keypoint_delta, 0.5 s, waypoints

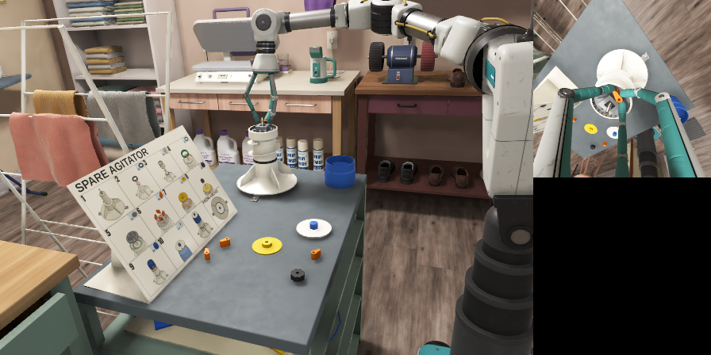R -28 371 1293, -7 99 -12, 100 7 -2, 17, tips 0 -22 200, 2 1 198, -18 11 200. Base. Camera 586, -3 41 91, 100 7 0

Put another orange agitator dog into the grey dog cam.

R499483500485500500517502503t500498500i517510501m498501499 B500500500
